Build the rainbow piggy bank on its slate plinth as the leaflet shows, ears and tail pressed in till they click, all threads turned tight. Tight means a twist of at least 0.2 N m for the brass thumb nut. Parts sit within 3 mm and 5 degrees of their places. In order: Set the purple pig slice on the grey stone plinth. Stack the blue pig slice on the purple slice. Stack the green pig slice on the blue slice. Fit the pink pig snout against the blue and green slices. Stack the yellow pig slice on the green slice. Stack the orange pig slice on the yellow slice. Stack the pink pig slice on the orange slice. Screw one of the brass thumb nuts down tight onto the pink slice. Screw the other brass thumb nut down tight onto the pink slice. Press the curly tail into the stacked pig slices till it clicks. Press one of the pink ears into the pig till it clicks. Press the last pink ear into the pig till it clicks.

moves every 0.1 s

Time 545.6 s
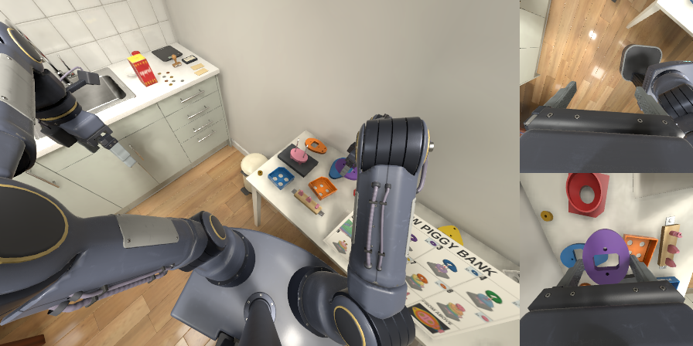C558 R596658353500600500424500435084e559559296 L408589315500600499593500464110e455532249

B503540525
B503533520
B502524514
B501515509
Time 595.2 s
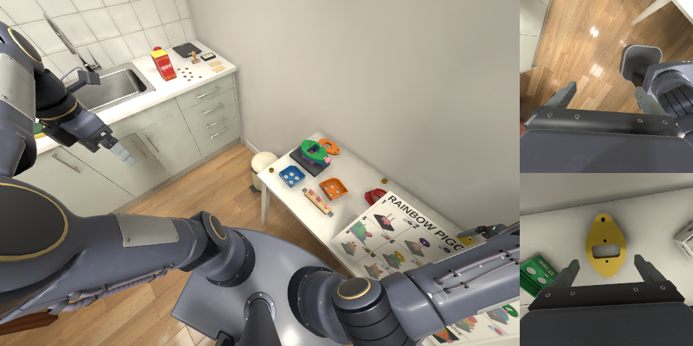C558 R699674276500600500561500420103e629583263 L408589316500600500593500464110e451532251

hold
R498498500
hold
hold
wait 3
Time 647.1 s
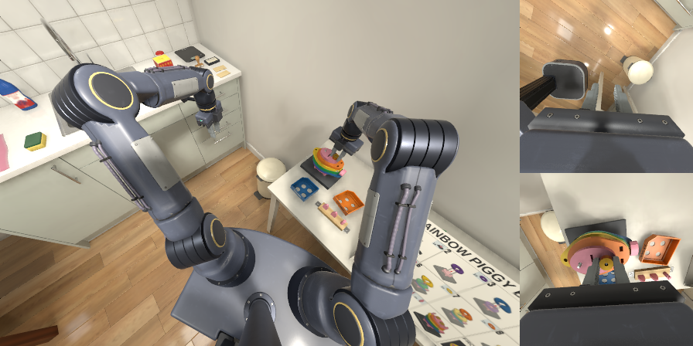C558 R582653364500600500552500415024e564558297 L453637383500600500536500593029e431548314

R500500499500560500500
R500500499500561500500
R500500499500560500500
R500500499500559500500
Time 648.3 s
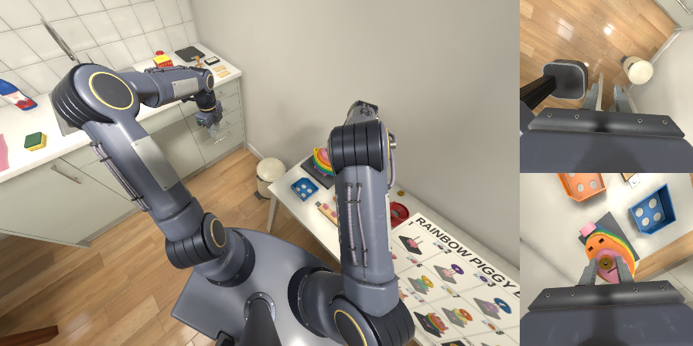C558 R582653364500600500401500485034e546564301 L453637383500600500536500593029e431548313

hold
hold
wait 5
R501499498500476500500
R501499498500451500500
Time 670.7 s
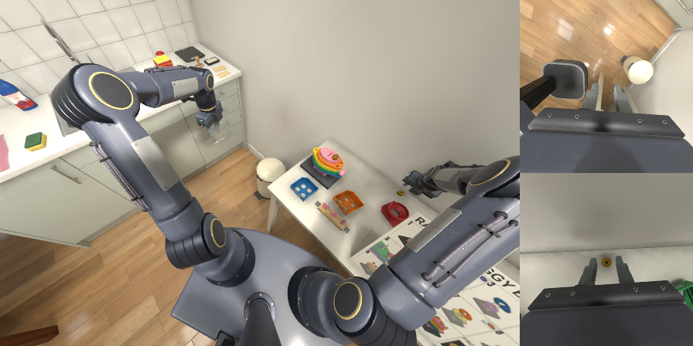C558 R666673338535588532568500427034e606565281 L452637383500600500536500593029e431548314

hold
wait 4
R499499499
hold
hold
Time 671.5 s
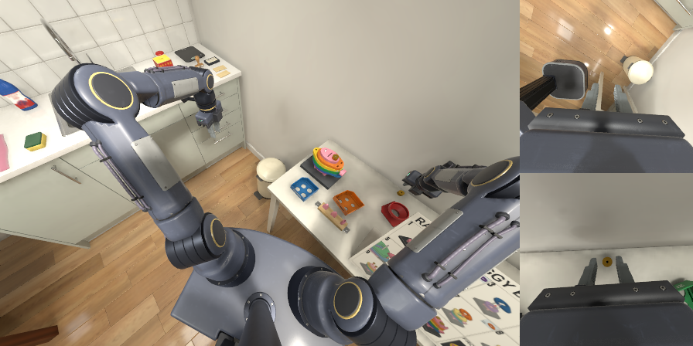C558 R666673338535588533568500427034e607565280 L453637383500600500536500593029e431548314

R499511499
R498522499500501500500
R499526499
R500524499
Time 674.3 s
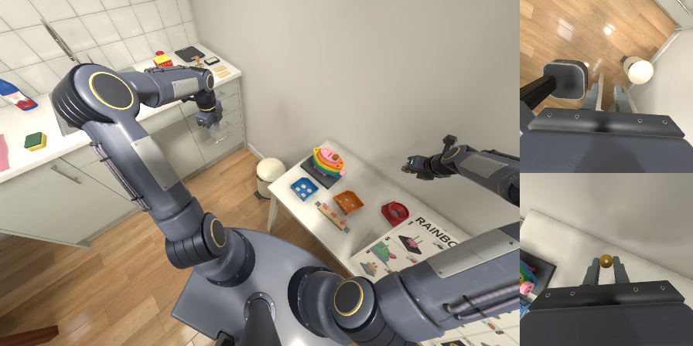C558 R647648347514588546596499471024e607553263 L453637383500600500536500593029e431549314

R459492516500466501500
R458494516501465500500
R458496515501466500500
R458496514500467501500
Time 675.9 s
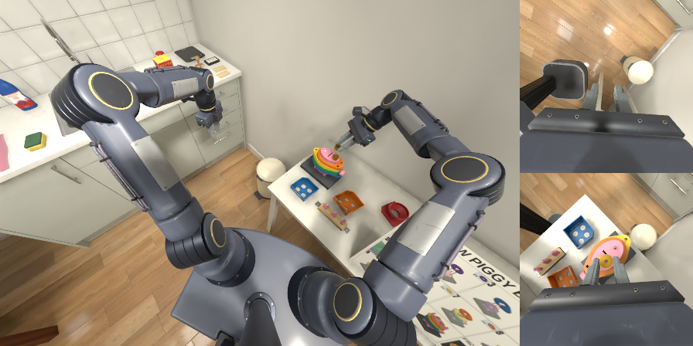C558 R580642369452588494489501599024e603580295 L453637383500600500536500593029e431548313

R469509508501473500500
R476513506500479500500
R488510503500488500500
hold
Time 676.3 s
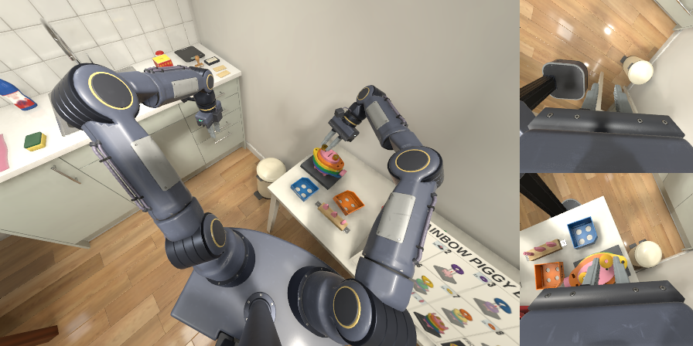C558 R570646372456588481460500592024e592589305 L453637383500600500536500593029e431548313

hold
R501499498
hold
hold
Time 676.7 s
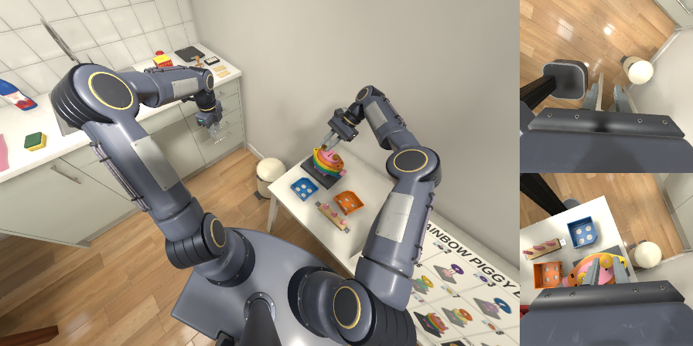C558 R570647372456588480459500591024e592589306 L453637383500600500536500593029e431548313

R508500501
R515500503
R512502502
R505504500
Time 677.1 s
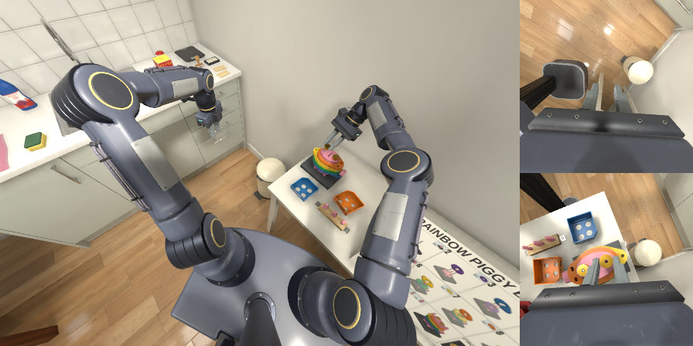C558 R574647374456588480459500591024e591592307 L453637383500600500536500593029e431548313

R501504498
R500504498
R500504498
R500505499
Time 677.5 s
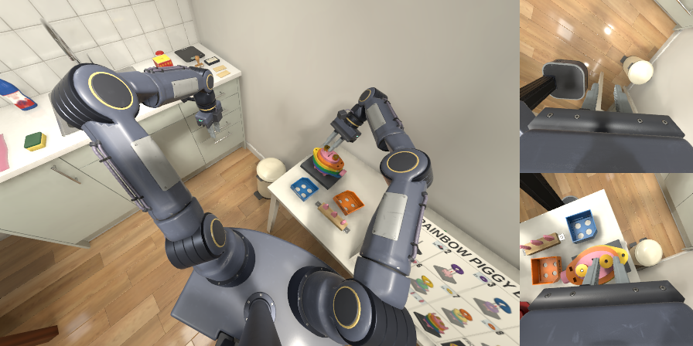C558 R574649374456588480459500591024e592593307 L453637383500600500536500593029e431548313

R500505499
R500506498
hold
hold
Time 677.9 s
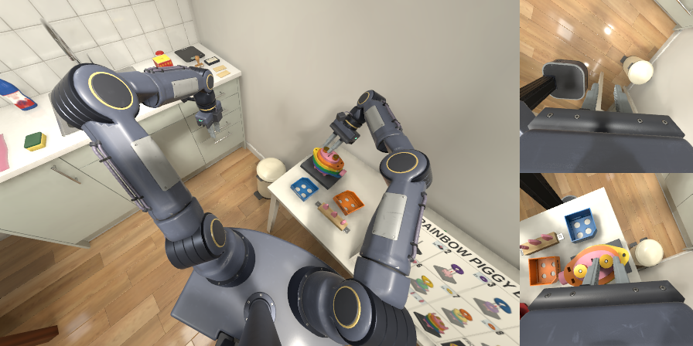C558 R574652374456588480459500591024e592594307 L453637383500600500536500593029e431548313

hold
hold
hold
hold
hold
R501499498500500500510
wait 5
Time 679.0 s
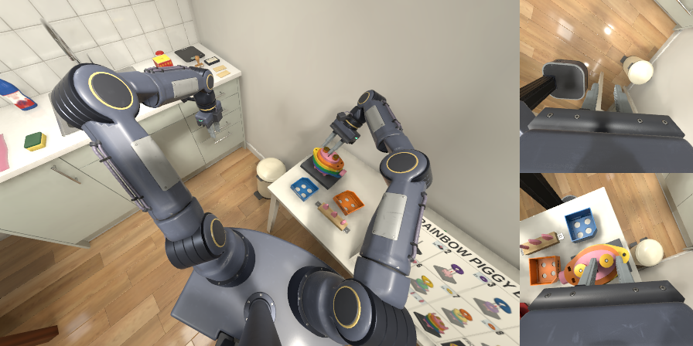C558 R574651374456588480459500591034e592594307 L453637383500600500536500593029e431548313

R499500499503500494500
R499501498508500483500
R500501498512500474500
R500501498513500471500
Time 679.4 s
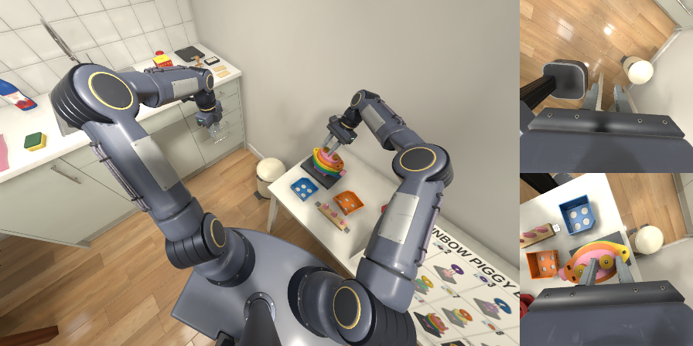C558 R574652374476596489459500591034e593582303 L453637383500600500536500593029e431548313

R500500499512500474500
R500499499507500484500
R501499499503500494500
hold
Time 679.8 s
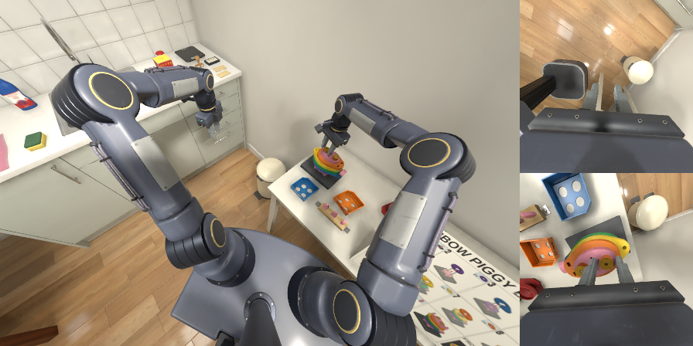C558 R574652374500600500459500591034e588571299 L453637383500600500536500593029e431548314

hold
R500499498500485500500
R500499498500471500500
R500500498499464500500
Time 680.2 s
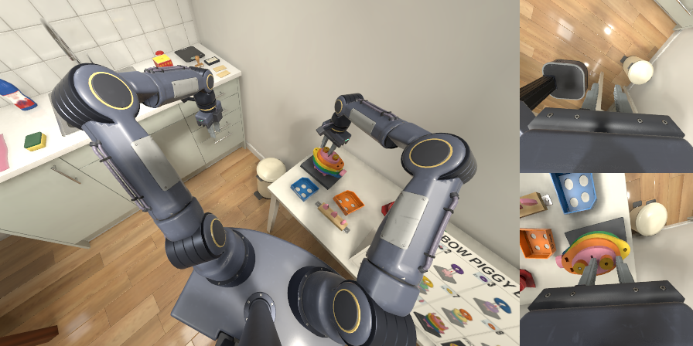C558 R574652374500600500447500585034e589572299 L453637383500600500536500593029e431548313

R501500499500466500500
R501499499500478500500
hold
hold
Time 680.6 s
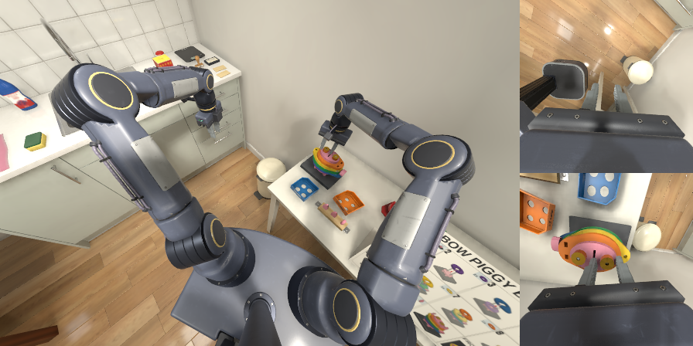C558 R574652374500600500418501558034e590573299 L453637383500600500536500593029e431548313

R500499499500500500466
hold
hold
hold
hold
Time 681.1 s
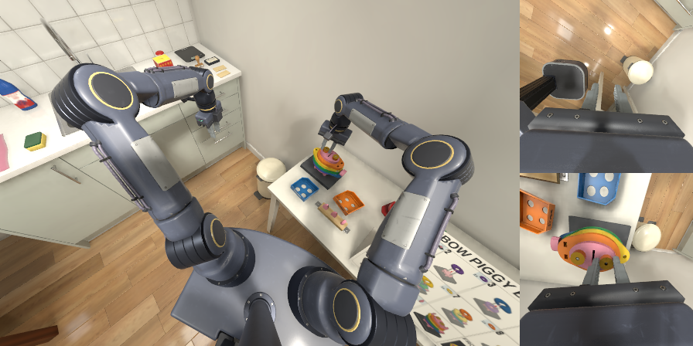C558 R574652374500600500418500558024e590573300 L453637383500600500536500593029e431548313

hold
hold
R501500498
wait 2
R501501498500525500500
R501501498500549500500
R500501498500561500500
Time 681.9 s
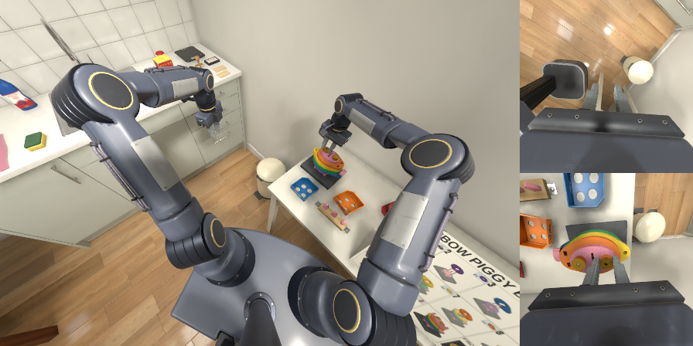C558 R574652374500600500434500575024e589572300 L453637383500600500536500593029e431548313

R500501498500561500500
R500501498500562500500
R500501498500560500500
R500500499500561500500
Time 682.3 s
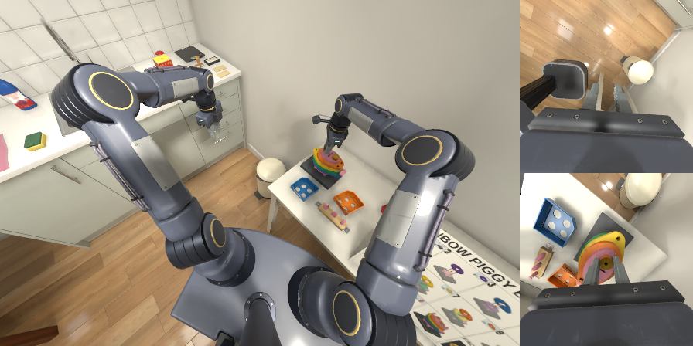C558 R574652374500600500515500599024e584569300 L453637383500600500536500593029e431548313

R500500499500561500500
R500500499501561500500
R501500499500562499500
R501500499500562500500
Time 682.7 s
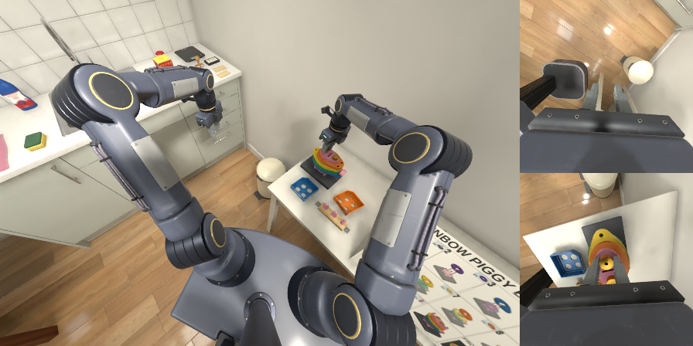C558 R574652374500600500591500542024e579567300 L453637383500600500536500593029e431548314

R501500499500562500500e490498502
R501500499500561500500
R501500499501561500500
R501500499500561499500
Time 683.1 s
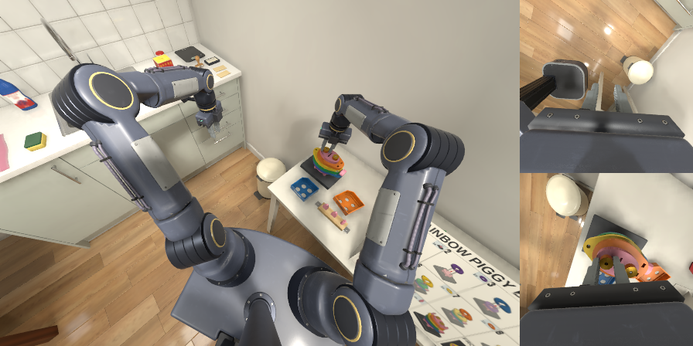C558 R574653374500600500590500456024e574565300 L453637383500600500536500593029e431549314

R501500499500560500500
R501500499500561500500
R501500499500562499500
R501500499500561499500
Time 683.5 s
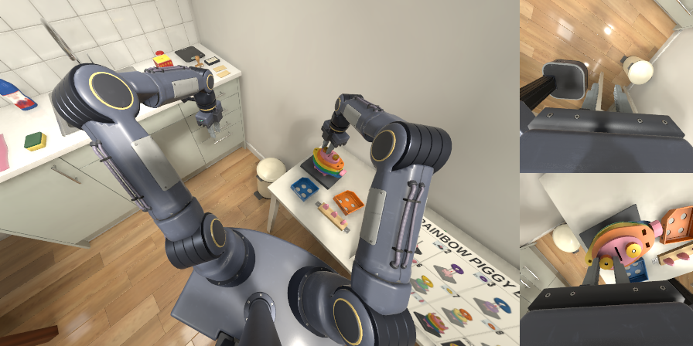C558 R574653374500600500534500406024e568564301 L453637383500600500536500593029e431548314

R501500499500560500500
R502500499500561500500
R502500498500562499500
R501500498500562499500
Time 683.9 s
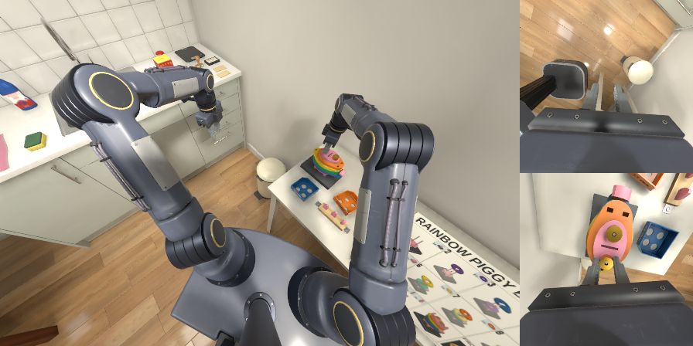C558 R574653374500600500449500414024e562564302 L453637383500600500536500593029e431548314

R501500498500556500510
R501500498500537500500
R501500498500514499500
hold
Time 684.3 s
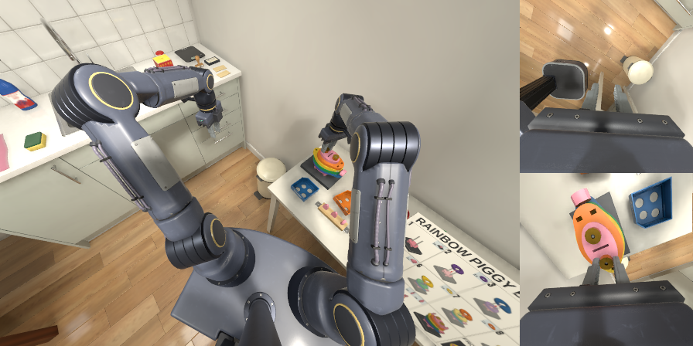C558 R574653374500600500407500463024e558565302 L453637383500600500536500593029e431548313

hold
hold
hold
hold
R500499499500476500500
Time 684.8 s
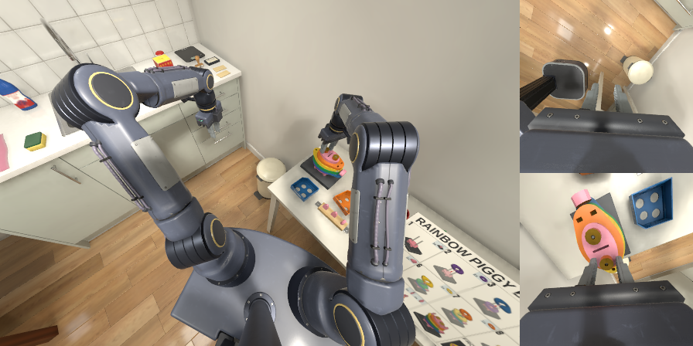C558 R574653374501600500408501460034e558565302 L453637383500600500536500593029e431548313

R501499499500451501500
R501499499500440500500
R501499498500439500500
R500499498500439500500
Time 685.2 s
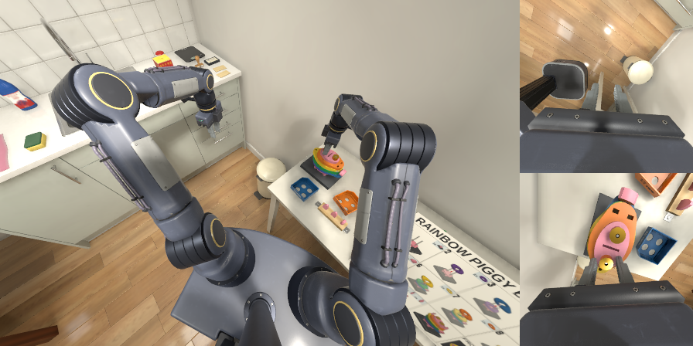C558 R574653374500600500459500409034e563564301 L453637383500600500536500593029e431548313

R501499499500439500500
R501499499500440500500
R501499499500440500500
R501500498500439500500
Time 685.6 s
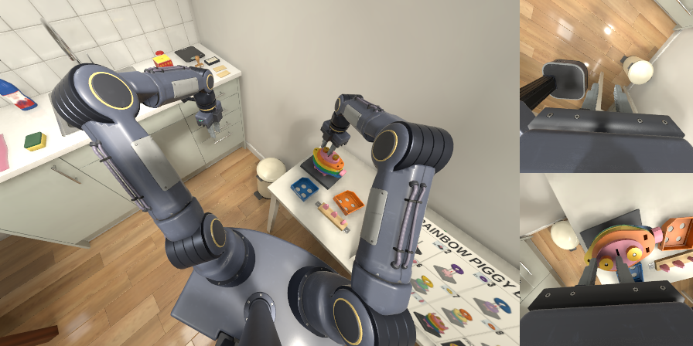C558 R574653374500600500553500415034e569564301 L453637383500600500536500593029e431548313

R500500498500439500500
R500499498500440500500
R500499499500440500500
R501499499500440500500
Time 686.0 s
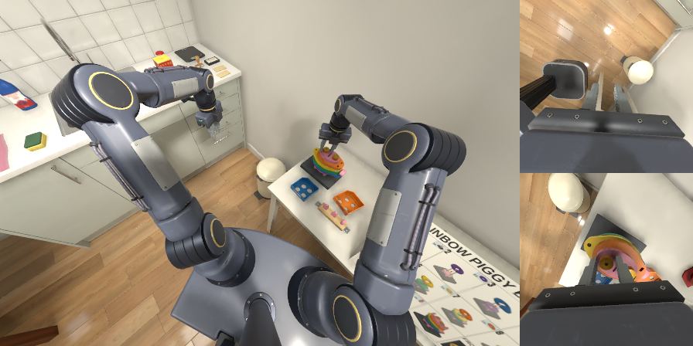C558 R574653374500600500599500487034e575565300 L453637383500600500536500593029e431548313

R501499499500441500500
R500499499500440500500
R500500498500439500500
R501500498500440500500
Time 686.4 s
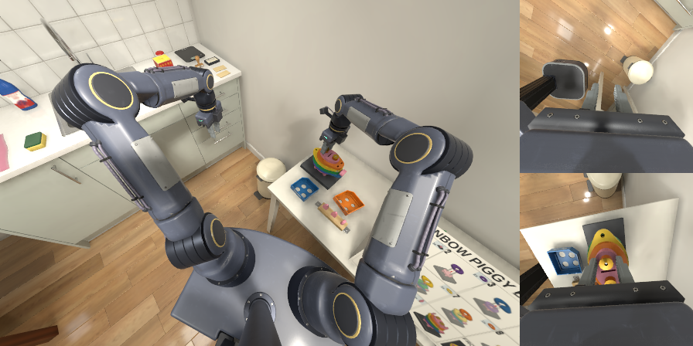C558 R574653374500600500581500559034e581567300 L453637383500600500536500593029e431548313

R501499498500440500500
R500499499500440500500
R500500499500439500500
R500500499500439500500
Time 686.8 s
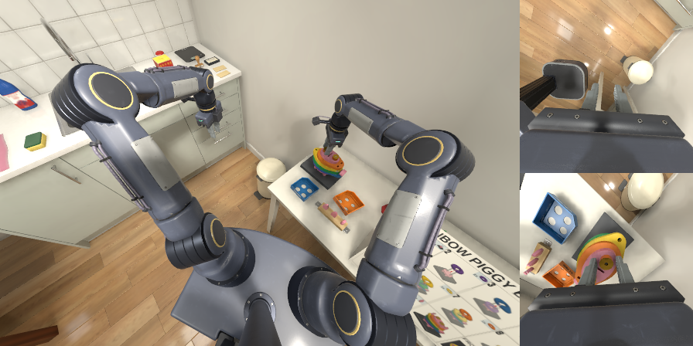C558 R574653374500600500496500600034e585570300 L453637383500600500536500593029e431548313

R501500498500439500500
R500499498500440500500
R500499498500445500466
R500499499501464500500e508507500
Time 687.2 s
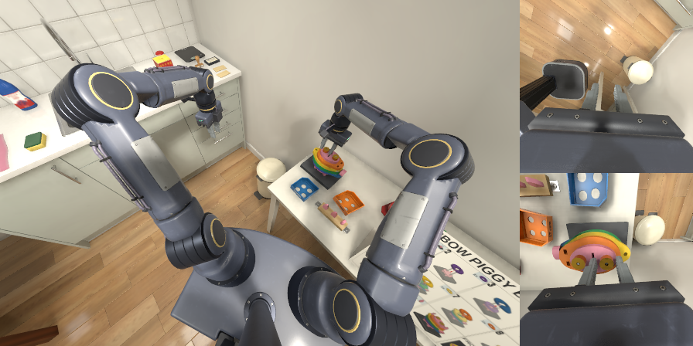C558 R574653374500600499425501566034e589573300 L453637383500600500536500593029e431548313

hold
R501499499500498500500
R500499499
hold
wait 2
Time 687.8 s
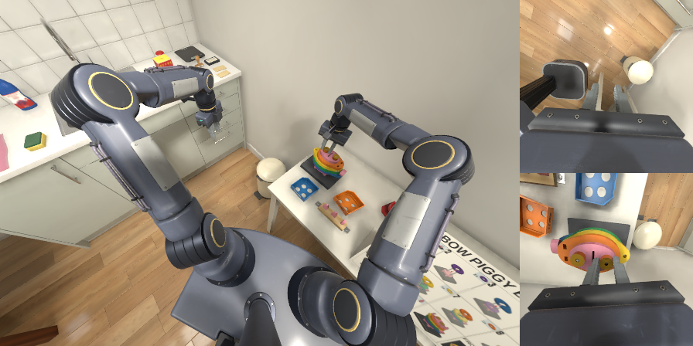C558 R574653374500600500421500562024e590573299 L453637383500600500536500593029e431548313

R501499498500524500500
R501499498500548500500
R501499498500560500500
R501499498500560500500
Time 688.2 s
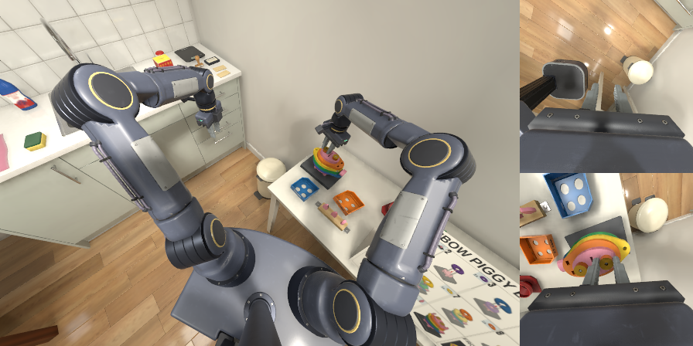C558 R574653374500600500465500594024e588571299 L453637383500600500536500593029e431548313

R501499498500561500500
R501499498500561500500
R501499499500561500500
R501499499500561500500
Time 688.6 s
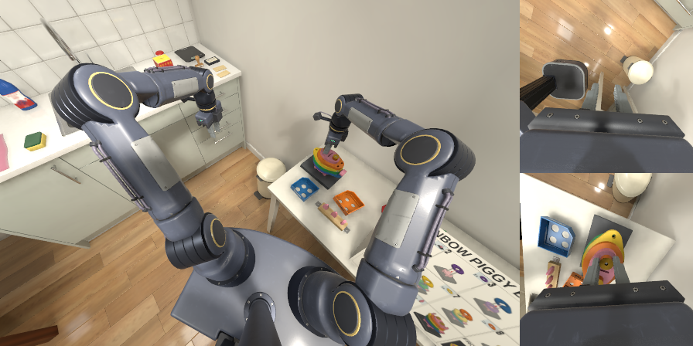C558 R574653374500600500549500587024e583569300 L453637383500600500536500593029e431548313

R501499499500561500500
R501499499500559500500
R501499499500561500500
R501499499500559500500
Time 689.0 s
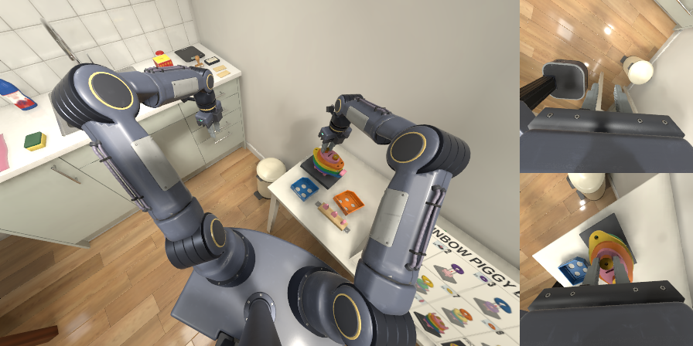C558 R574653374500600500598500518024e578566300 L453637383500600500536500593029e431548314

R501499499500560500500
R501499499500560500500
R501499499500561500500
R501499499500560500500
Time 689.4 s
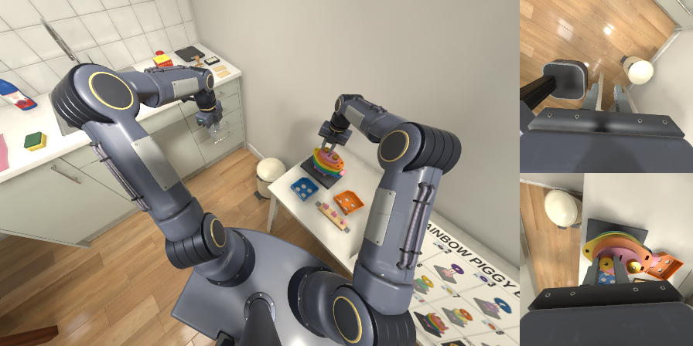C558 R574653374500600500583500445024e572565301 L453637383500600500536500593029e431548313

R501499499500560500500
R501499499500560499500
R501499499500561499500
R501499499500560500500
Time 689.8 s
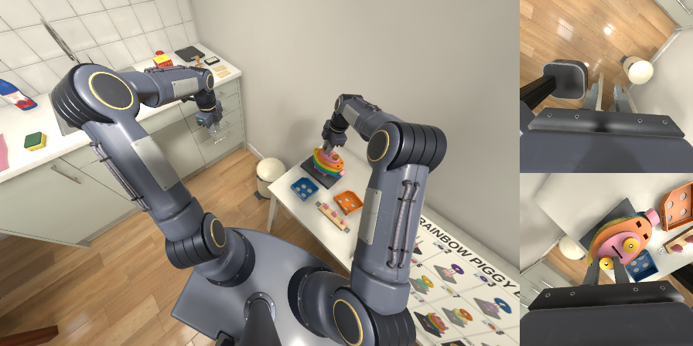C558 R574653374500600500501500400024e566564301 L453637383500600500536500593029e431548313

R501499499500561500500
R501499498500560500500
R501499498500559500500
R501499498500557500510
